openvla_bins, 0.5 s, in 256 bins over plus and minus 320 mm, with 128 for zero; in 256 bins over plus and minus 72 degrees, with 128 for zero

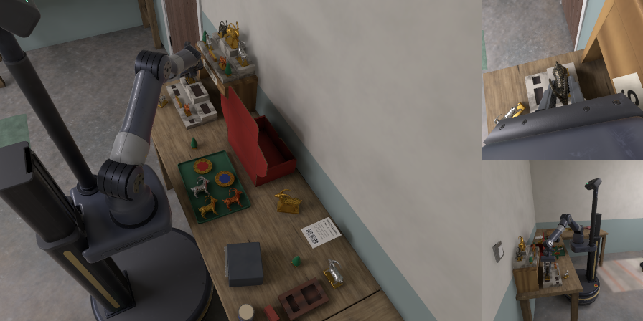R -243 -407 1625, -17 7 98, 89 -41 19, 25. Base. Camera 1147, 2 -61 -79

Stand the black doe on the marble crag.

128 129 129 128 128 128 2 128 128 128
